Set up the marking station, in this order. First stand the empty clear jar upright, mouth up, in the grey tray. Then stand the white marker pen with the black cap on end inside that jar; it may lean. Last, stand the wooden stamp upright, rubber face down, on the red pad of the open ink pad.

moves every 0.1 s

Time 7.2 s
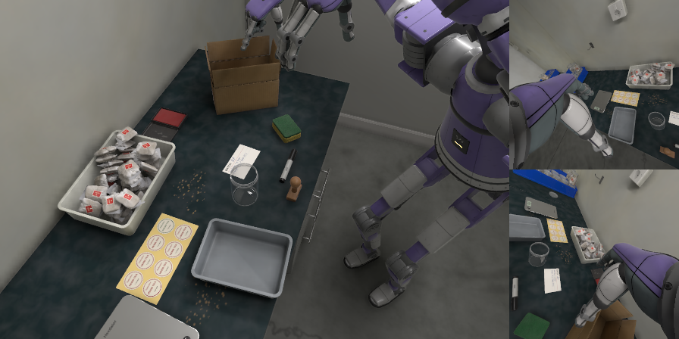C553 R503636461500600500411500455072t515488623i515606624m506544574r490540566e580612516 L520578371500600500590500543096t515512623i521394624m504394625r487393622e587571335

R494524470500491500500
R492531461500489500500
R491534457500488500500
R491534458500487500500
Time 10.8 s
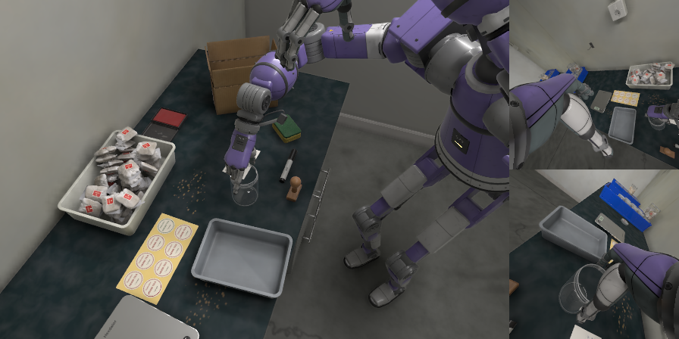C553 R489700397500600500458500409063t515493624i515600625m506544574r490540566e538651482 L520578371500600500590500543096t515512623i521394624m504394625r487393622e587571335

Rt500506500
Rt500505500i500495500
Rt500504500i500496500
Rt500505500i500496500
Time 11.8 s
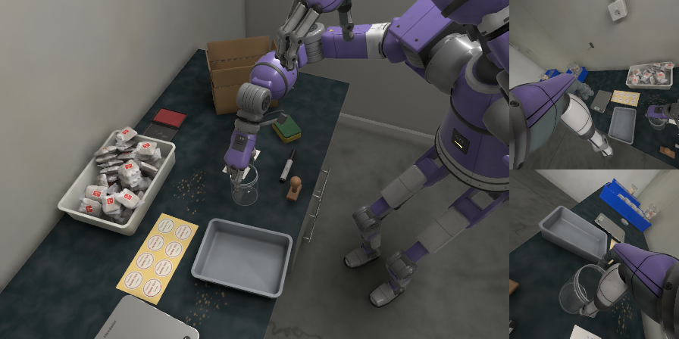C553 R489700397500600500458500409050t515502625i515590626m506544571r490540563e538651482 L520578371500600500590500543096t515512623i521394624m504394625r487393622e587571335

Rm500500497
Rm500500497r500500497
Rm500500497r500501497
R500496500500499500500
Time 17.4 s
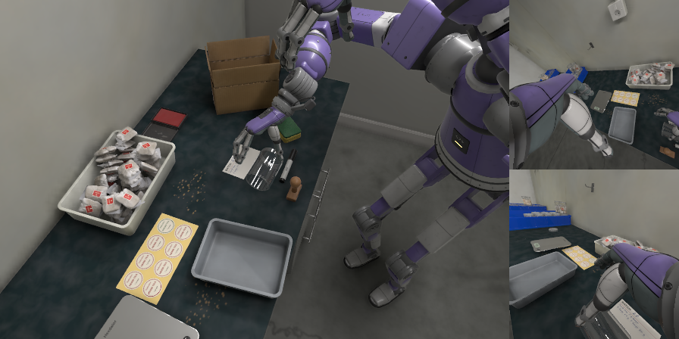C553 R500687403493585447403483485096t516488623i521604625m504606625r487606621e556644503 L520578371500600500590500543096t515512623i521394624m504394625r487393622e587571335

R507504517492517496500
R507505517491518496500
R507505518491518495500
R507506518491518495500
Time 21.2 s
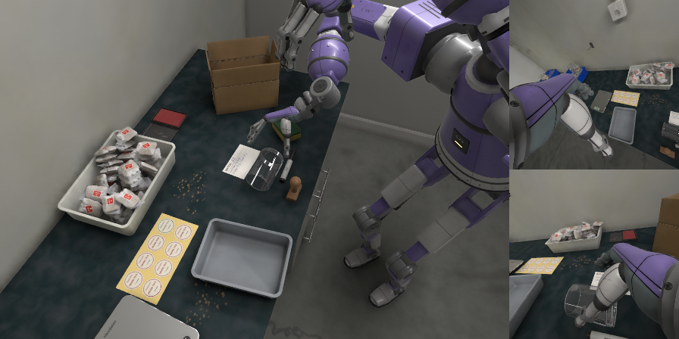C553 R506696420469570436410500543096t516488623i521604625m504606625r487606621e563641508 L520578371500600500590500543096t515512623i521394624m504394625r487393622e587570335

R500524500
R500528501
R500528500
R500524500
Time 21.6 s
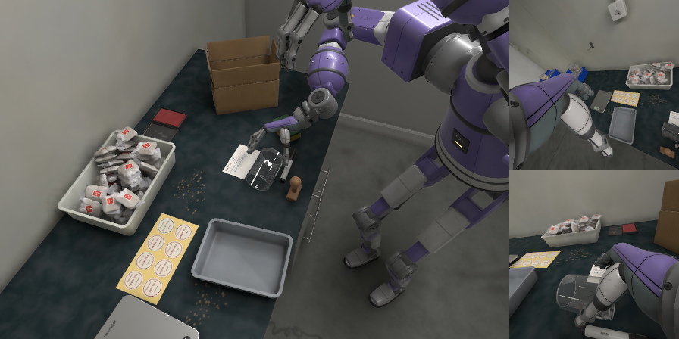C553 R506707420469570436410500543096t516488623i521604625m504606625r487606621e565650507 L520578371500600500590500543096t515512623i521394624m504394625r487393622e587571335

R500519500
R501514500e501508497
R501508500
hold
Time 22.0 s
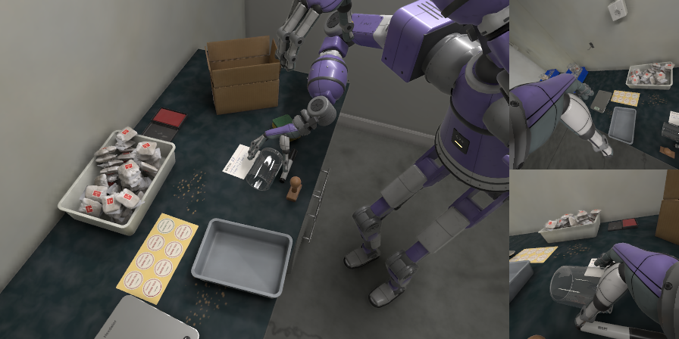C553 R506713420469570436410500543096t516488623i521604625m504606625r487606621e566654506 L520578371500600500590500543096t515512623i521394624m504394625r487393622e587571335

hold
hold
Rt499508502i500497501m500497500r500496500
Rt499510502i500495501m500495500r500494500
Ri500496500m500495500r500494500
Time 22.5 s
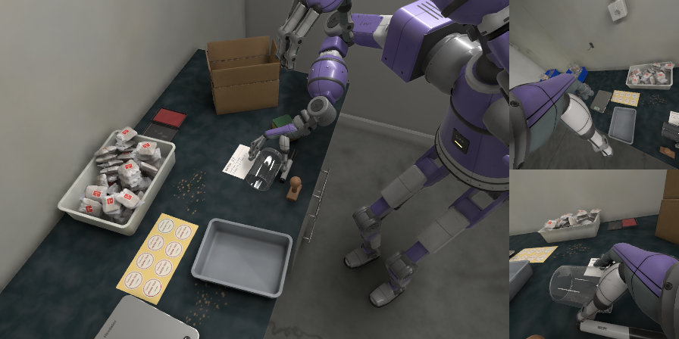C553 R506713420469570436410500543089t515496625i521598626m504602625r488601621e566654506 L520578371500600500590500543096t515512623i521394624m504394625r487393622e587571335

Rt500505500m500495500r500494500
Rm500495500r500494500
Rt500503499m500495500r500494500
Rt500504500i501508498m500495500r500494500
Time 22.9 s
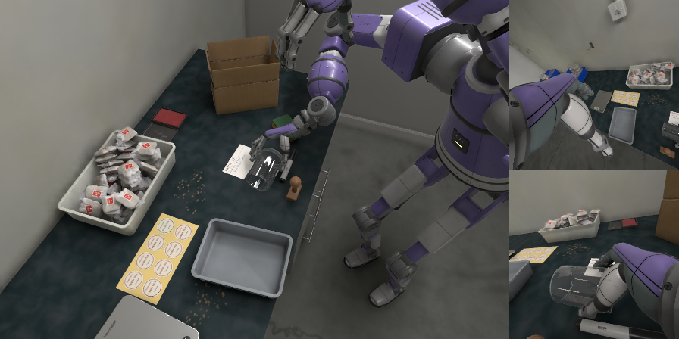C553 R506713420469570436410500543080t515500624i520596627m504596625r488594621e566654506 L520578371500600500590500543096t515512623i521394624m504394625r487393622e587571335

Rt500505500m500495500r500494500
Rt500505500m500495500r500494500
Rt500501500m501500500r500502500
Rt500509501i500497501m500499500
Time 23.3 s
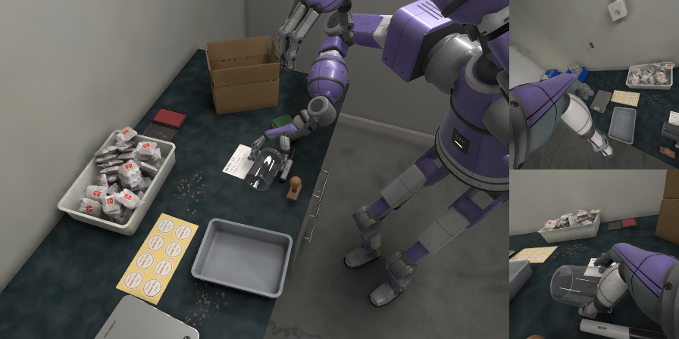C553 R506713420469570436410500543081t515502624i521603625m504594625r487592621e566654506 L520578371500600500590500543096t515512623i521394624m504394625r487393622e587571335

Rt500517500i499492502m500496500
Rt500521500i499489503m500493500
Rt500517500m500490500r500498501
Rt500517499i500494501m500487499r500494501
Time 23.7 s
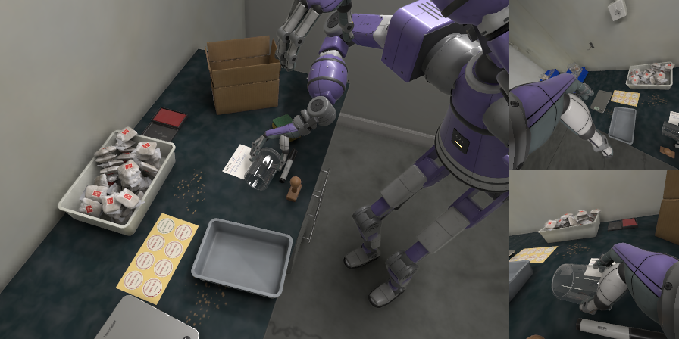C553 R506713420469570436410500543072t516508625i521596627m504595625r487593622e566654506 L520578371500600500590500543096t515512623i521394624m504394625r487393622e587571335

hold
Rt499517498
R499498500m501490500
R499491500
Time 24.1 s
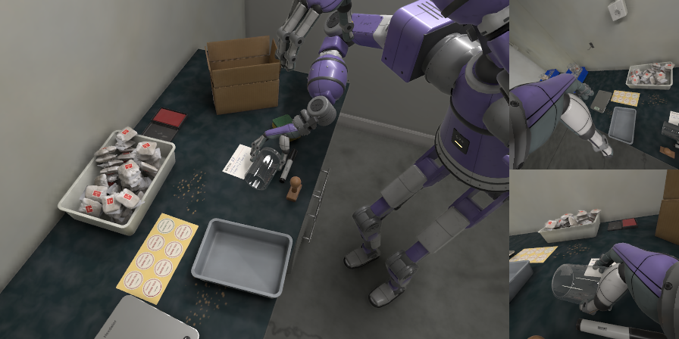C553 R506712420469570436410500543071t516508625i521594627m504593625r487591622e566654506 L520578371500600500590500543096t515512623i521394624m504394625r487393622e587571335

R499481500
R500467497502499501500
R499457494504496502500
R497458488507492505500
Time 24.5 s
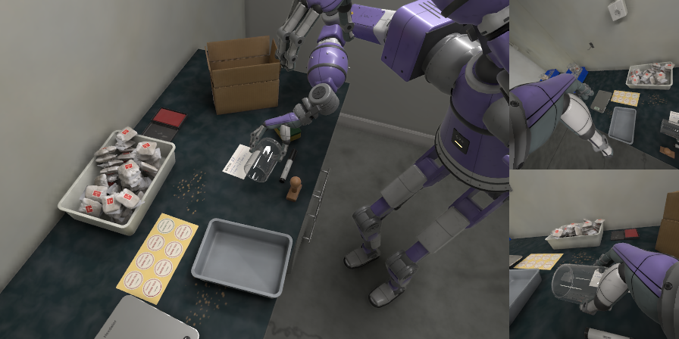C553 R506698418470572438408496540071t516508625i521594627m504593625r487591622e563646507 L520578371500600500590500543096t515512623i521394624m504394625r487393622e587571335

R496465482509488508500
R496476479511487510500t498517499
R496484479511487510500
R496489479511487509500
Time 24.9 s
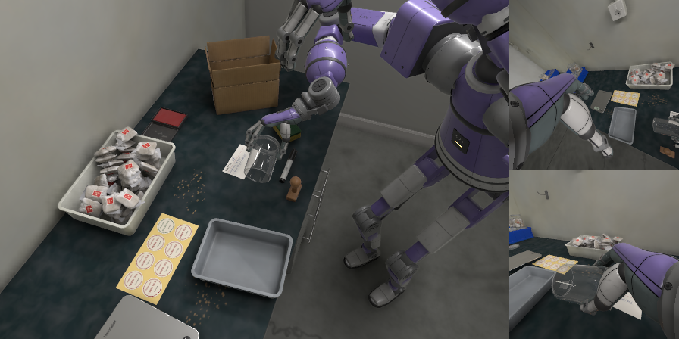C553 R504689410471578444404479520071t515508625i521594627m504593625r487591622e560648505 L520578371500600500590500543096t515512623i521394624m504394625r487393622e587571335

R496491479511487509500
R496493479511486510500
R496494479511486510500
R496496479511487509500
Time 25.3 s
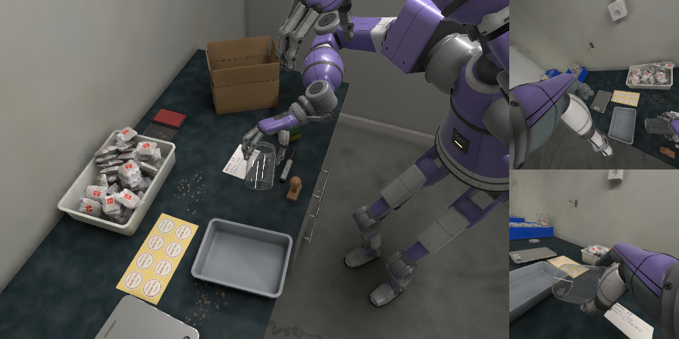C553 R502686401470582452407464497071t515508625i521594627m504593625r487591622e557654500 L520578371500600500590500543096t515512623i521394624m504394625r487393622e587571335

R496497479510487509500e489507487
R496497479510487509500
R496496480511486510500
R497497480511486509500
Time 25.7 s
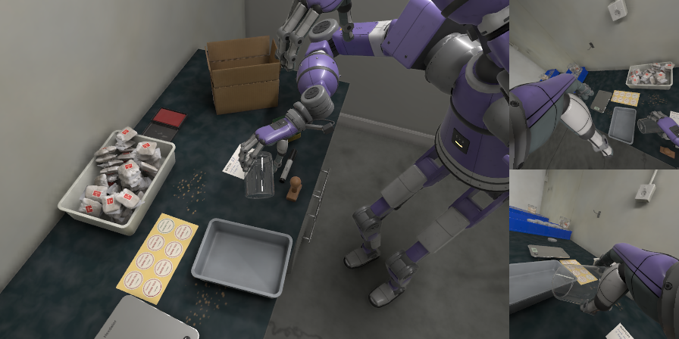C553 R501685393468585459415455473071t515508625i521594627m504593625r487591622e553657495 L520578371500600500590500543096t515512623i521394624m504394625r487393622e587570335

R496496479511487510500
R497497479511487510500
R497497479511487510500
R497497480511487509500
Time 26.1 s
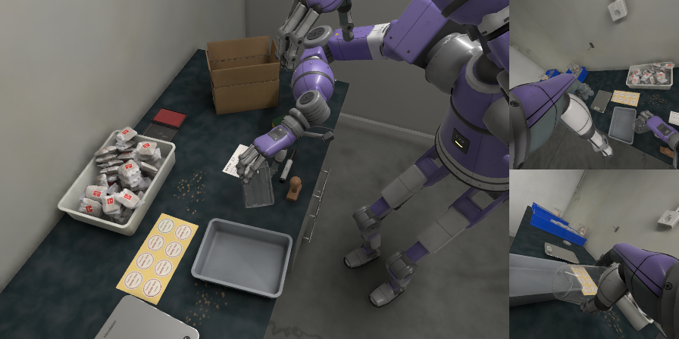C553 R499684384463586466429450450071t515508625i521594627m504593625r487591622e548658489 L520578371500600500590500543096t515512623i521394624m504394625r487393622e587570335

R496496479511486509500
R496496479511487509500
R497497479511487510500
R497498480511487509500
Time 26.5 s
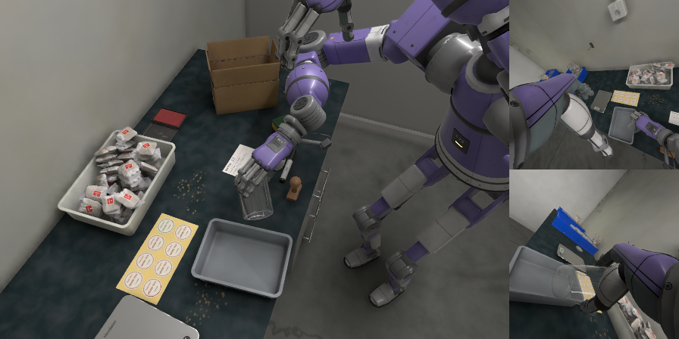C553 R497683376457586473447452430071t515508625i521594627m504593625r487591622e542658482 L520578371500600500590500543096t515512623i521394624m504394625r487393622e587570335

R497497480511486509500
R497497479511486509500
R497497480511487509500
R497497479511487509500
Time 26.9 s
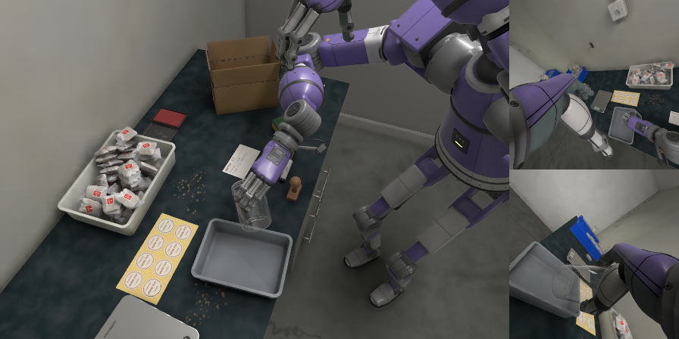C553 R496681368451584478468459414071t515508625i521594627m504593625r487591622e536655475 L520578371500600500590500543096t515512623i521394624m504394625r487393622e587570335

R497497480511487510500e486487482
R496498480511487510500
R496498480511487509500
R497500480511487509500
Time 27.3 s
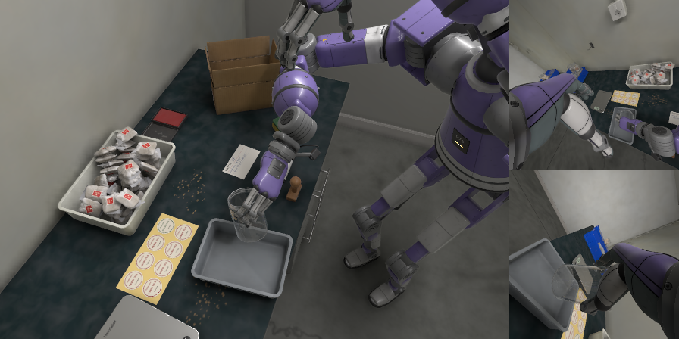C553 R494681359443580481490471405071t515508625i521594627m504593625r487591622e530650467 L520578371500600500590500543096t515512623i521394624m504394625r487393622e587570335

R497501480511486509500
R497504480511486509500
R496506480511487509500t498517499i500498501r501496500
R497512479511487510500
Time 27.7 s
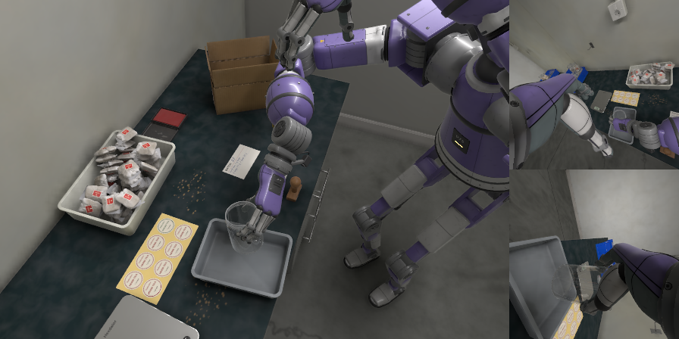C553 R492683351436575482512487402071t515508625i521594627m504593625r488591622e526645458 L520578371500600500590500543096t515512623i521394624m504394625r487393622e587570335

R497519481510488509500
R498531485508490507500
R498538490506493505500
R500535495
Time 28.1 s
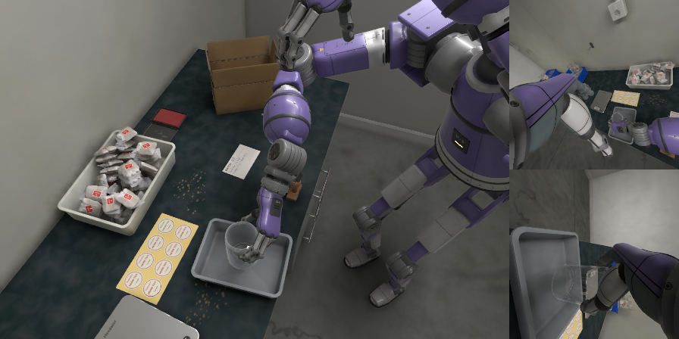C553 R491695345432571482526500403071t514508625i521594627m504593625r488591622e525647450 L520578371500600500590500543096t515512623i521394624m504394625r487393622e587570335

R500523498
R500511501
hold
R500500500500499500500
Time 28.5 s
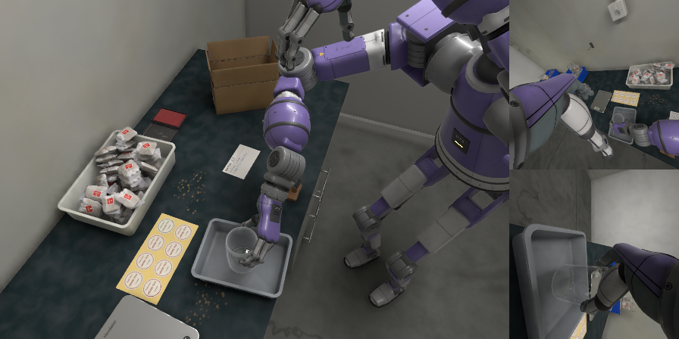C553 R491700345432571482526500403071t514508625i521594627m504593625r488591622e526650449 L520578371500600500590500543096t515512623i521394624m504394625r487393622e587570335

hold
R500500500500500500500
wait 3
R500502500
R500505500
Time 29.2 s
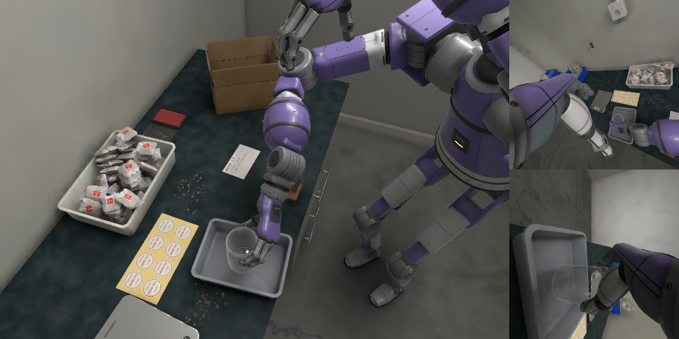C553 R491700345432571481526500404071t514508625i521594627m504593625r488591622e526650449 L520578371500600500590500543096t515512623i521394624m504394625r487393622e587570335

R500506500
R500506500
R500506500
R500506500
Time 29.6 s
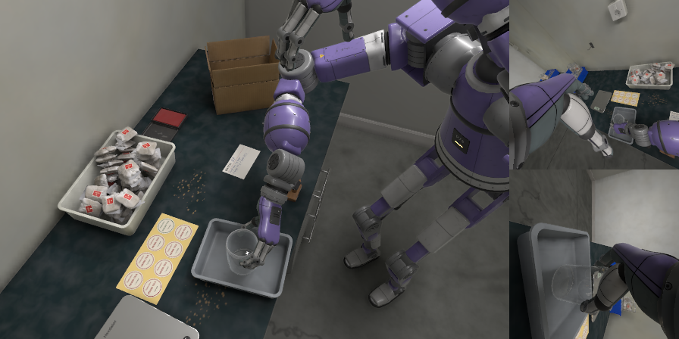C553 R491703345432571481526500404071t514508625i521594627m504593625r488591622e527652449 L520578371500600500590500543096t515512623i521394624m504394625r487393622e587570335

R500506500
R500506500t500518499r500497500
R500506500
R500506500e499500499
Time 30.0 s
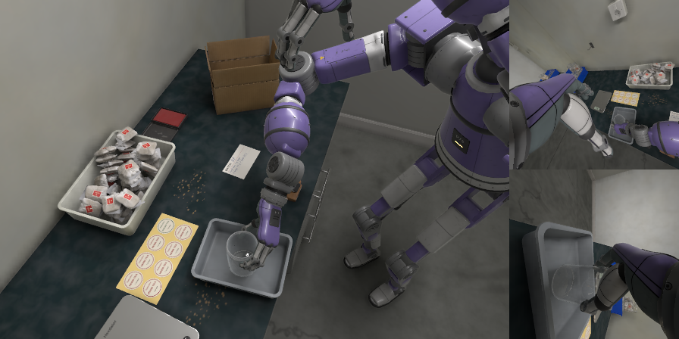C553 R491705345432571481526500404071t515508625i521594627m504593625r488592622e527653448 L520578371500600500590500543096t515512623i521394624m504394625r487393622e587570335

R500506500
R500499500
hold
hold
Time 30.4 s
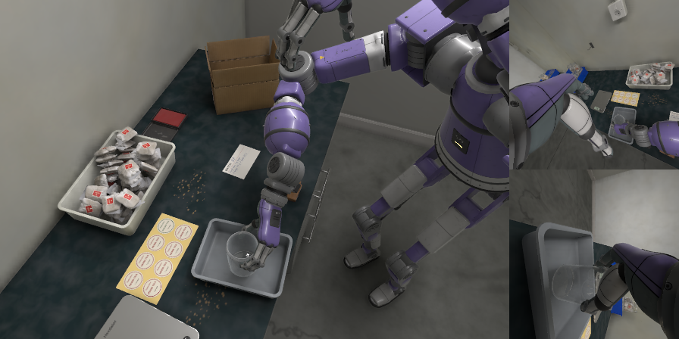C553 R491705345432570481526500404071t514508625i521594627m504594625r487592622e527653448 L520578371500600500590500543096t515512623i521394624m504394625r487393622e587571335

hold
hold
hold
Rt501511500i500498500m500493500r500497500e502503501
R500499501t500503500i500499500m500498500r500499500
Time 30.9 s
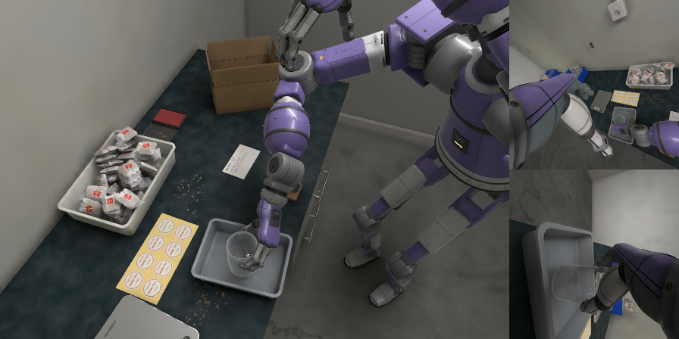C553 R491705345432571481526500404071t515508625i521594627m504594625r487592622e527653448 L520578371500600500590500543096t515512623i521394624m504394625r487393622e587571335

R500500500t500499500i500501500m500501500r500501500
R500501500t499499500i500502500m500502500r500502500
Rt499499500i500502500m500502500r500503500
R500499500t500499500i500502499m500502500r500503500
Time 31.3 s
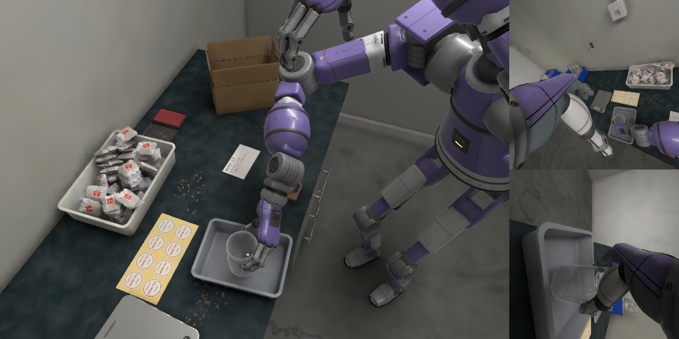C553 R491705345432571481526500404077t514505625i521596627m504596625r487594622e527653448 L520578371500600500590500543096t515512623i521394624m504394625r487393622e587570335

Rt500491500i500504499m500506500r500508500
R500498500t501482498i500508498m500510500r500511500
Rt501484497i500509497r500509500
R500498500t501493498
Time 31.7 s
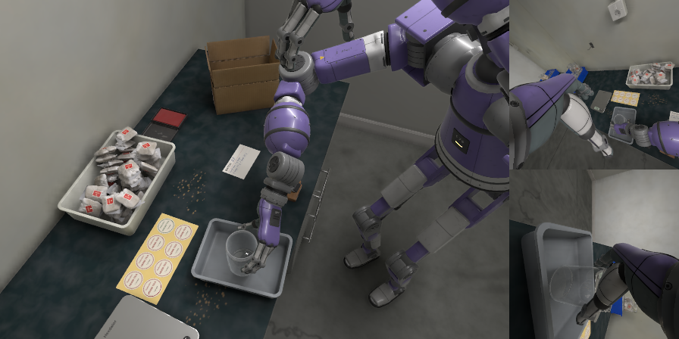C553 R491704345432571481526500404096t515488623i521602626m503605626r487605622e527653448 L520578371500600500590500543096t515512623i521394624m504394625r487393622e587570335

R502496501
R505492502
R509482503
R513472503
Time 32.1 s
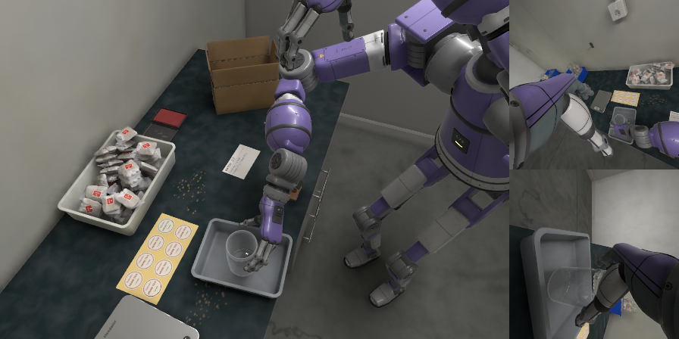C553 R493701346432571481526500404096t515488623i521601626m504606626r487607622e527652450 L520578371500600500590500543096t515512623i521394624m504394625r487393622e587570335

R515466504
R515468504
R511476503
R506484502
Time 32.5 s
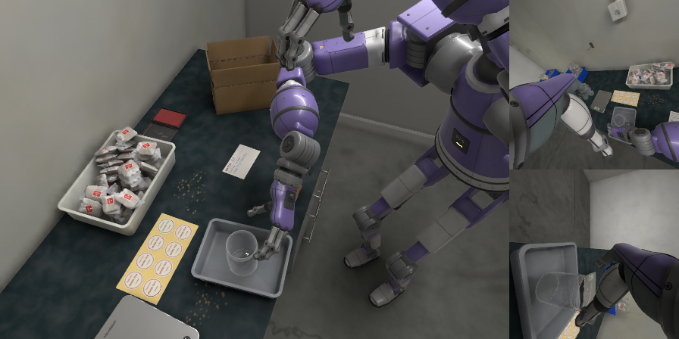C553 R499688347431570481526500404096t515488623i521601626m504606626r487607622e526647453 L520578371500600500590500543096t515512623i521394624m504394625r487393622e587570335

R503493501
hold
hold
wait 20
Ri500505499
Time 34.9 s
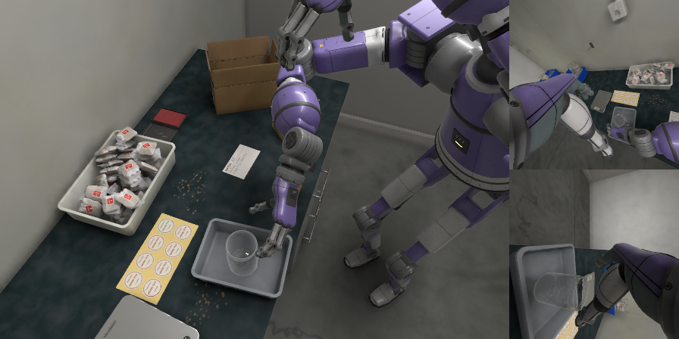C553 R499686347432571481526500404096t515488623i521601626m504606626r487607622e525646453 L520578371500600500590500543096t515512623i521394624m504394625r487393622e587570335

hold
hold
hold
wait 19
Rm500497500
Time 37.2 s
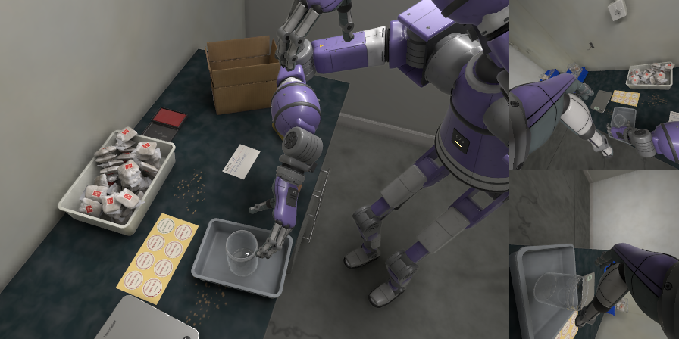C553 R499686347432571481526500404096t515488623i521606624m504606626r487607622e525646453 L520578371500600500590500543096t515512623i521394624m504394625r487393622e587570335

Ri498500500m500476498r500487501
Ri496500500m501449480r501460494
Ri495500500m502448461r502439468
Rm502467459r503451450
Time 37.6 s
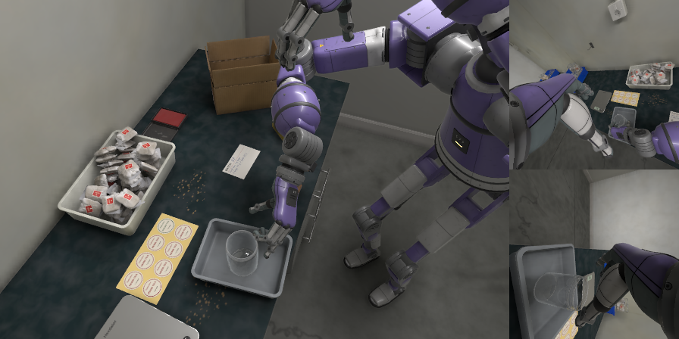C553 R499686347432571481526500404075t515488623i516605624m505550595r489550601e525646453 L520578371500600500590500543096t515512623i521394624m504394625r487393622e587570335

Rm501488474r502478457
hold
Rm501499494r500501491
Rm501500495
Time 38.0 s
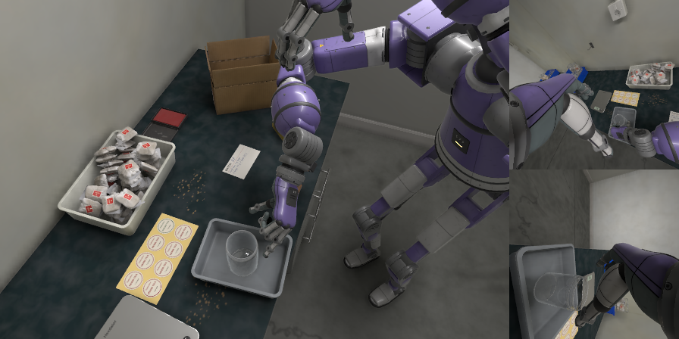C553 R499686347432571481526500404071t515488623i515604624m506543576r490540567e525646453 L520578371500600500590500543096t515512623i521394624m504394625r487393622e587570335

R500500503500499500500t500512502i500495501
R500502509501498499500t500517502i500490501m500500499
R499504520502495497500t500516501i500488500
R499507533503491496500t500512500i500492499
